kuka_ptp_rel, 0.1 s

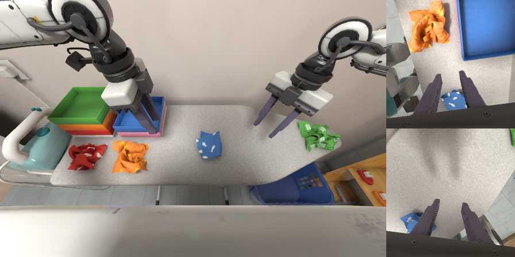R joints 100 61 -96 113 -76 88 -74, 395 -244 987, -9 13 -99, -81 -59 0, 50. L joints 108 42 -95 118 -73 84 -15, 379 120 1031, 0 -12 -99, 100 1 0, 40. Torso joints 385. Base. Head 0 55. Camera 142 0 1343, 57 0 -82, 0 -100 0

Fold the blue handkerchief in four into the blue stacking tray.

R: PTP_REL {A1 0.41, A2 1.00, A3 -0.79, A4 -0.48, A5 0.26, A6 -0.55, A7 1.91}
L: PTP_REL {A1 -0.71, A2 -3.09, A3 -0.45, A4 -0.22, A5 -1.09, A6 -1.37, A7 2.68}
SET_torso({t1 1.4})
